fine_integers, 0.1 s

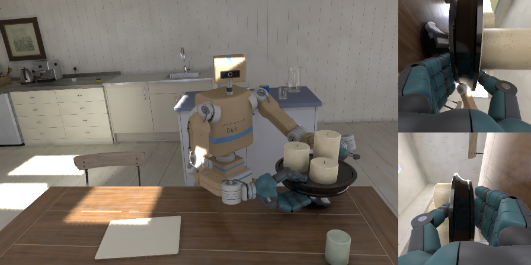R 786 -308 120, 53 85 -5, -2 -5 -100, 45, tips 0 -37 179, 43 34 184, 14 34 184, -14 34 184, -43 34 184. L 710 -70 121, 3 -100 -3, 2 -3 100, 46, tips 0 34 178, 43 -38 184, 14 -38 184, -14 -38 184, -43 -38 184. Camera 1375 -1186 736, -76 55 -34, 61 79 -7
78630,-30844,12050,-15742,4413,-4375,4538,0,-3728,17938,4273,3388,18356,1424,3394,18358,-1425,3391,18357,-4273,3388,18356,71026,-7002,12066,15980,403,101,4595,0,3365,17850,4273,-3810,18386,1425,-3813,18387,-1424,-3816,18387,-4273,-3802,18385

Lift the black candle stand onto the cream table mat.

78550,-30843,11964,-15564,4436,-4333,3078,0,-1327,17235,4273,1980,18003,1424,1803,17959,-1424,1801,17958,-4273,1844,17957,70842,-6932,12081,15736,259,234,3129,0,1478,17271,4273,-2294,18059,1424,-2297,18060,-1424,-2300,18061,-4273,-2264,18054
